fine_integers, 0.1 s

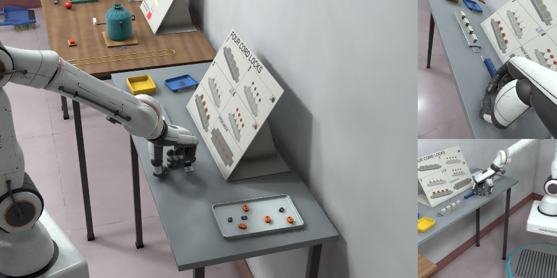R 512 44 -2, 0 0 -100, 93 37 0, 0, tips 24 51 154, 26 82 156, 9 62 97, -14 58 86, -31 57 78. Base. Camera -268 -1226 1077, 49 68 -55, 82 -58 1
51161,4431,-248,-17606,-25959,6,0,2397,5095,15434,2563,8220,15596,890,6184,9743,-1387,5817,8638,-3071,5697,7827,0,0,0

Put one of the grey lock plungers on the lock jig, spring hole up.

51123,4401,297,-17597,-25960,30,0,2409,5373,15352,2564,8006,15527,877,6182,9771,-1397,5836,8600,-3031,5695,7824,-1,-1,0
